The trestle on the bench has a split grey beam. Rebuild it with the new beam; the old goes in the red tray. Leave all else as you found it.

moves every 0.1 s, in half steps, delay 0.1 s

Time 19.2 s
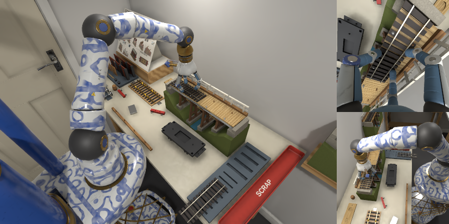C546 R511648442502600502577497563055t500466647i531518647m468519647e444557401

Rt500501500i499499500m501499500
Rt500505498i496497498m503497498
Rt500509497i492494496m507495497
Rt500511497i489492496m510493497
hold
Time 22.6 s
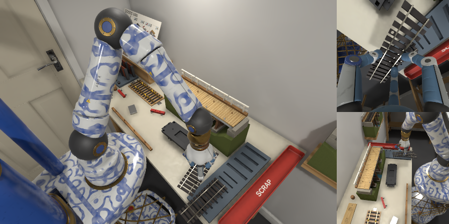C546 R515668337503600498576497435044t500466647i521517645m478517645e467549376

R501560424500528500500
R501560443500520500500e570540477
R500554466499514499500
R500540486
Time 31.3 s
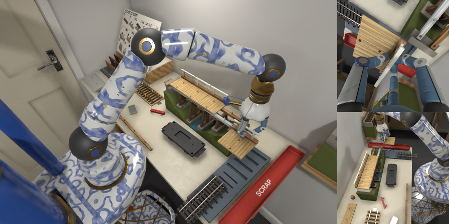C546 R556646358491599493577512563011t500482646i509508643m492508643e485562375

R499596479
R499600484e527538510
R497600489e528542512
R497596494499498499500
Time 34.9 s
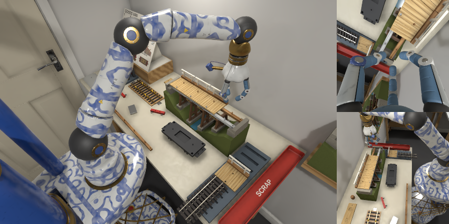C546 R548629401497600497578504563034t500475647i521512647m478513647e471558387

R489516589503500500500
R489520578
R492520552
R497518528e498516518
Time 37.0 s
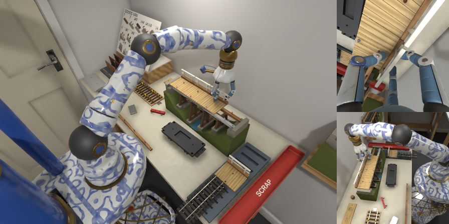C546 R545650421490599493577512563034t500475647i521512647m478513647e477573397

Rt500505500i495497500
Rt500505500i495497500m504497500
Rt500505500i496498500m505498500
Rt500502499i498499499m502499499
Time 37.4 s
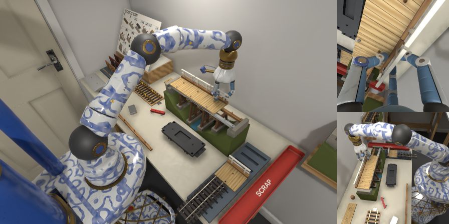C546 R545650421490599493577512563022t500481647i516509647m483510647e477573397

Rt500504497i494496496m506497496
Rt500508496i490493494m509494495
Rt500509496i490493494m510494495
Rt500509496
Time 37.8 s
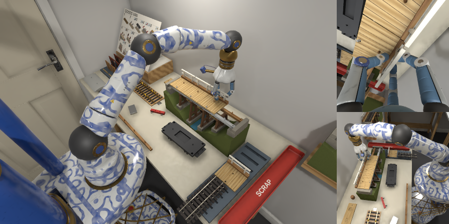C546 R545650421490599493577512563014t500482646i510508644m489508644e477573397

Ri494494496
Ri495494497
hold
R499498499
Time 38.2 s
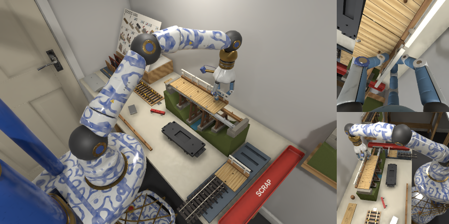C546 R545650421490599493577512563010t500482646i507508643m492508643e477573397

R499492499
R500482500
R501472499
R501468499
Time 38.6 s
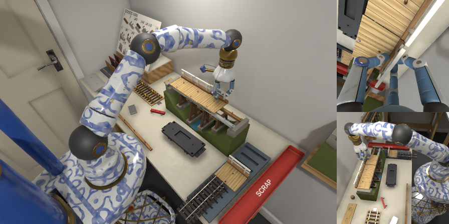C546 R545647421490599493577512563010t500482646i507508643m492508643e477572397

R504470490500506500500
R509476480500514500500
R516482468499524501500
R522486456499532501500
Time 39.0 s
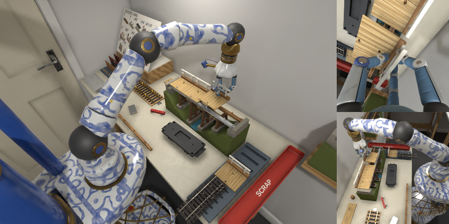C546 R547641418489599494581512557010t500482646i507508643m492508643e478571394

R526490452500534500500
R526492449500536500500
R526494449500536500500
R526496449500536500500e517506486
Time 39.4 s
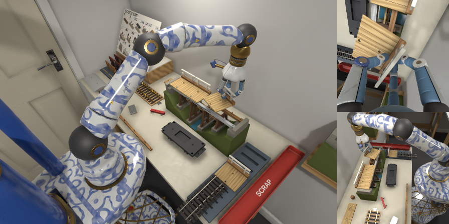C546 R552640408487599497594513533010t500482646i507508643m492508643e482570390

R526496449499538499500
R525498451499538499500
R526498449500536500500
R526500449500536500500
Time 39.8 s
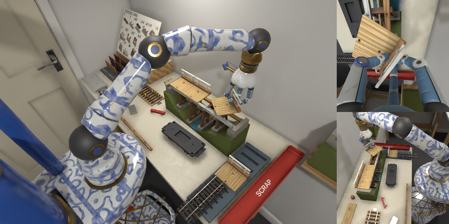C546 R558639397487599500599513505010t500482646i507508643m492508643e486572386

R526500449500536500500
R526500449500536500500
R525500448500536500500
R525502451500536500500
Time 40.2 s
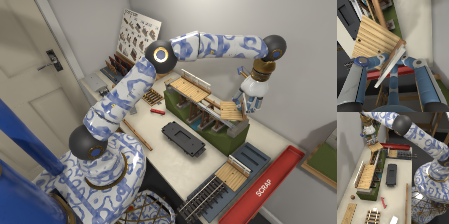C546 R564639387487599503597513481010t500482646i507508643m492508643e490573381

R525502451499536499500
R526502449499536499500
R525504451500536500500
R526508449500538500500
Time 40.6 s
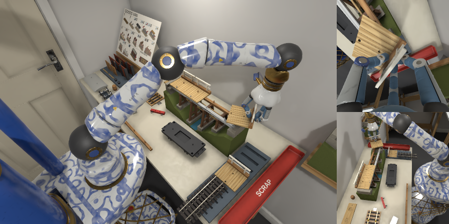C546 R570640375489599506586513451010t500482646i507508643m492508643e496576374

R525512451501536499500
R525516451501536499500
R522522456499532499500
R517530466499524499500
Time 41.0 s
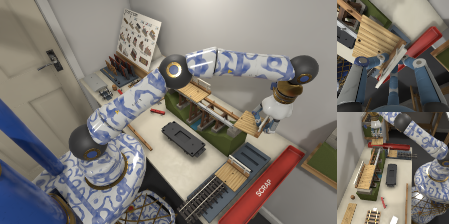C546 R576643364491599509569513429010t500482646i507508643m492508643e501580368

R509548480500514500500e513526502
R504566490500506500500
R503586500
R501598501
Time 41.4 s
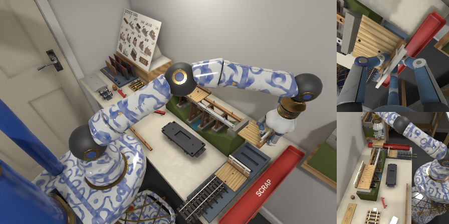C546 R578653360492599510562513423010t500482646i507508643m492508643e503584368

R500604500
R499600499
R499586501
R500568500
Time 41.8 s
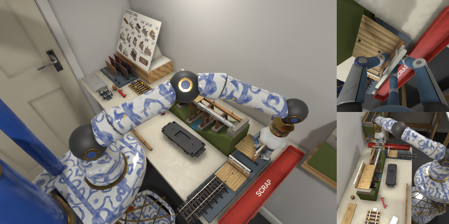C546 R578675360492599510562513423010t500482646i507508643m492508643e505593370

R500548500
R500528500
R500512500
hold
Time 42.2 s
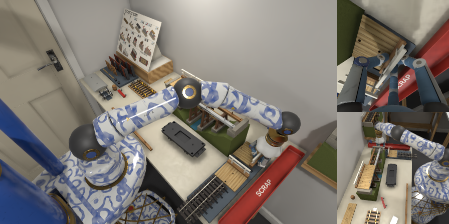C546 R578687360492599510562512423010t500482646i507508643m492508643e507599370

R500500500
hold
hold
Rt500505497i501497499m499497499
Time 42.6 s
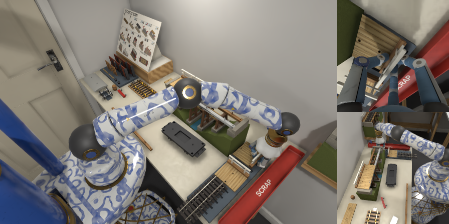C546 R578687360492599510562512423010t500482646i507508643m492508643e507599370

R500498500t500498500i509501502m492501502
Rt500493501i514504504m487504504
R500494500t500493501i514505504m487505504
R500480500499500499500i509504502m491504502
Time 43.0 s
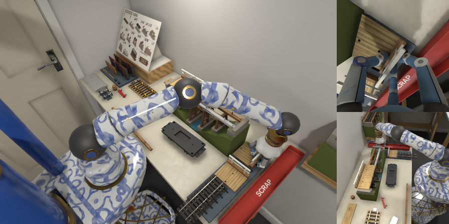C546 R578687360492599510562512423020t500479646i514509645m486509645e507599370

R500462500496502496500t500499500i503502500m496502500e490480518
R499438501492502494500m499500500
R497416503490498493500
R493408507493496496500
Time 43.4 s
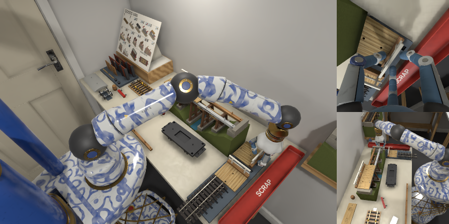C546 R578679360495600506562508422035t500475647i522513647m478513647e504594373

R490406515497492500500
R483408531500482500500
R473416546500474500500
R465428559499468501500
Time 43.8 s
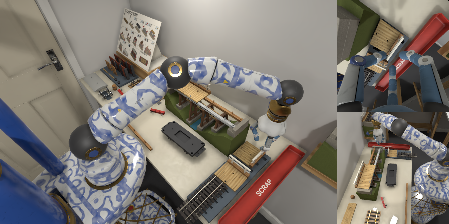C546 R576658364498600504568504427034t500475647i522513646m478512647e498581376

R464442563500464503500e463466528
R462454565500464503500e463472531
R462464565500464500500
R461472566500464500500
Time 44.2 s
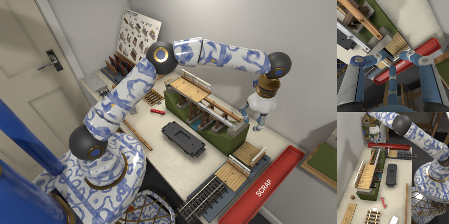C546 R566644379497600502587504450034t500475647i522513646m478512647e487571384

R461474566501462501500
R462480567501462501500
R462482565500464500500
R462484565499464501500
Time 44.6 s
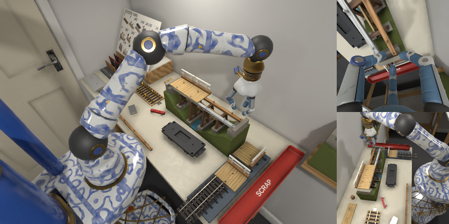C546 R558639394496600502597504477034t500475647i522513646m478512647e478565388

R462486565499464501500
R464488566500464500500e469492522
R462488565500464500500e470494521
R461488566500464500500e474494517
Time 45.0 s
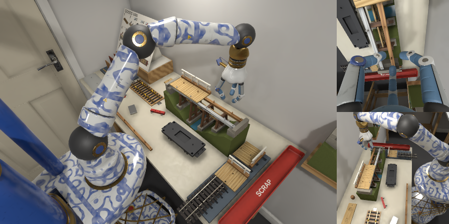C546 R549636408496600500600504505034t500475647i522513646m478512647e472563393

R462490565501464501500e476496515
R461490566501464501500
R461492566500464500500
R462492565500464500500
